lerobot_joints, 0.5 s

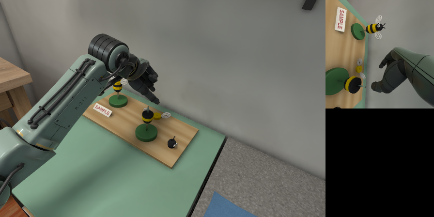R joints 0 36 87 7 -71 -62, 840 3 151, 49 -42 -76, 66 75 0, 37, tips 20 17 149, 20 94 150, 8 53 88, -13 48 79. Torso joints 644. Base. Camera 403 -323 495, 68 43 -60, 60 -79 11
{"j1.pos": 0.3, "j2.pos": 36.2, "j3.pos": 87.0, "j4.pos": 7.2, "j5.pos": -71.0, "j6.pos": -62.2, "grip.pos": 33, "thumb_x.pos": 19.7, "thumb_y.pos": 16.8, "thumb_z.pos": 148.6, "index_x.pos": 19.7, "index_y.pos": 94.0, "index_z.pos": 150.3, "middle_x.pos": 8.4, "middle_y.pos": 52.7, "middle_z.pos": 88.1, "ring_x.pos": -13.3, "ring_y.pos": 48.4, "ring_z.pos": 78.5, "t1.pos": 643.8, "forward.pos": 0.0, "left.pos": 0.0, "turn_left.pos": 0.0}

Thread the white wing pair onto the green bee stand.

{"j1.pos": -10.0, "j2.pos": 42.8, "j3.pos": 63.1, "j4.pos": -29.9, "j5.pos": -60.2, "j6.pos": -22.1, "grip.pos": 33, "thumb_x.pos": 19.7, "thumb_y.pos": 16.9, "thumb_z.pos": 148.6, "index_x.pos": 19.8, "index_y.pos": 94.7, "index_z.pos": 150.3, "middle_x.pos": 7.5, "middle_y.pos": 52.7, "middle_z.pos": 89.2, "ring_x.pos": -13.3, "ring_y.pos": 48.4, "ring_z.pos": 79.2, "t1.pos": 643.9, "forward.pos": -0.1, "left.pos": 0.0, "turn_left.pos": 0.0}
